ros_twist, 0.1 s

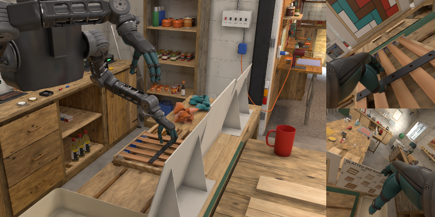R 592 9 590, 0 0 -100, 100 0 0, 96, tips 15 -12 123, 21 106 124, 4 106 125, -13 107 122. L 326 450 90, 6 -5 -100, -96 -28 -4, 40, tips 15 -19 124, 23 -74 126, 6 -74 125, -10 -41 66. Base. Camera 1317 -745 866, -61 71 -35, 76 65 2

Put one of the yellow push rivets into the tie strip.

right_twist: {linear: {x: 0.000, y: 0.000, z: 0.000}, angular: {x: 0.00, y: 0.00, z: 0.00}}
right_gripper: {position: 0.096}
right_thumb: {thumb_x: 0.000, thumb_y: 0.000, thumb_z: 0.000}
right_index: {index_x: 0.000, index_y: 0.000, index_z: 0.000}
right_middle: {middle_x: 0.000, middle_y: 0.000, middle_z: 0.000}
right_ring: {ring_x: 0.000, ring_y: 0.000, ring_z: 0.000}
left_twist: {linear: {x: 0.000, y: 0.001, z: 0.042}, angular: {x: 0.00, y: 0.00, z: 0.00}}
left_gripper: {position: 0.040}
left_thumb: {thumb_x: 0.000, thumb_y: 0.000, thumb_z: 0.000}
left_index: {index_x: 0.000, index_y: 0.000, index_z: 0.000}
left_middle: {middle_x: 0.000, middle_y: 0.000, middle_z: 0.000}
left_ring: {ring_x: 0.000, ring_y: 0.000, ring_z: 0.000}
cmd_vel: {linear: {x: 0.000, y: 0.000}, angular: {z: 0.00}}
